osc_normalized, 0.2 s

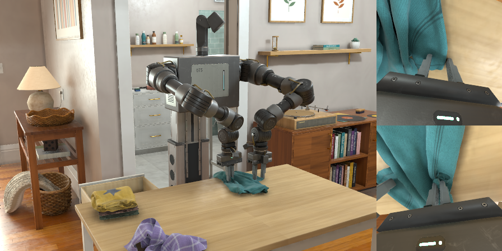R 365 -33 824, 0 5 -100, 0 -100 -5, 6. L 393 111 813, 0 -4 -100, -3 100 -4, 36. Base. Camera 1830 -1005 1445, -87 45 -21, 46 89 -1

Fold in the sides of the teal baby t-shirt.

[0.000, 0.000, 0.000, 0.000, 0.000, 0.000, 0.87, -0.005, -0.003, -0.001, -0.005, -0.002, -0.001, 0.41, 0.000, 0.000, 0.000]
